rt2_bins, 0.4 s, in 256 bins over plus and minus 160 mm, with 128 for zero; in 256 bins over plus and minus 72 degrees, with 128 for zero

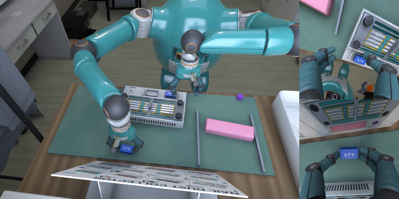R 618 -223 830, 0 0 -100, -10 -100 0, 48, tips 0 -32 146, 12 32 146, -12 32 146. L 392 -22 898, 0 0 -100, 26 -97 0, 67, tips 0 43 145, 12 -42 147, -12 -42 147. Base. Camera 966 -76 1519, -64 -10 -76, -11 99 -3

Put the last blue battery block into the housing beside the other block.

0 128 128 126 128 128 128 198 128 133 127 128 126 128 128 125 128 162 185 129 127 128 178 117 128 128 128 128 128 128 128 128 128 128 128 128
